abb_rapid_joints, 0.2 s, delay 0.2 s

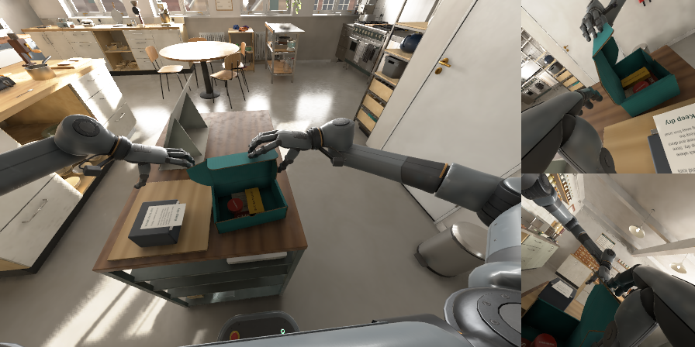R joints 50 71 -63 99 -13 49 82, 513 -61 1060, 1 66 -75, 1 75 66, 96, tips 17 -9 123, 29 106 124, 6 103 125, -18 103 121. L joints 48 88 -57 95 -50 56 115, 526 253 1001, 2 -6 -100, -37 93 -6, 96, tips 17 37 106, 32 -130 106, 6 -131 107, -20 -130 104. Torso joints 658. Base. Camera 130 -7 1413, 69 -6 -72, -9 -100 0
T_ROB_R: MoveAbsJ [50.5,71.0,-63.4,99.2,-13.2,49.3,81.9], vmax, fine, tool0;
T_ROB_R: g_MoveTo 96.0;
T_ROB_R: Set_thumb [16.9,-9.5,122.6];
T_ROB_R: Set_index [29.0,105.5,123.6];
T_ROB_R: Set_middle [5.6,103.1,124.8];
T_ROB_R: Set_ring [-17.6,103.0,121.4];
T_ROB_L: MoveAbsJ [47.8,88.4,-57.0,95.5,-49.7,55.6,114.9], vmax, fine, tool0;
T_ROB_L: g_MoveTo 96.0;
T_ROB_L: Set_thumb [16.9,36.7,106.5];
T_ROB_L: Set_index [31.8,-129.9,106.1];
T_ROB_L: Set_middle [5.6,-130.8,107.1];
T_ROB_L: Set_ring [-20.5,-130.5,103.8];
Set_torso [657.8];
Set_base [0.0,0.0,0.0];

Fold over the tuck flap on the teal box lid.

T_ROB_R: MoveAbsJ [50.0,70.1,-64.1,98.2,-13.8,49.3,81.1], vmax, fine, tool0;
T_ROB_R: Set_thumb [17.0,-9.7,123.4];
T_ROB_R: Set_index [29.0,103.2,124.6];
T_ROB_R: Set_middle [5.6,103.3,124.8];
T_ROB_R: Set_ring [-17.7,103.2,121.4];
T_ROB_L: MoveAbsJ [47.9,88.2,-57.1,95.2,-49.8,55.7,114.8], vmax, fine, tool0;
T_ROB_L: Set_thumb [17.0,36.9,106.4];
T_ROB_L: Set_index [31.5,-129.5,106.7];
T_ROB_L: Set_ring [-20.5,-130.3,104.0];
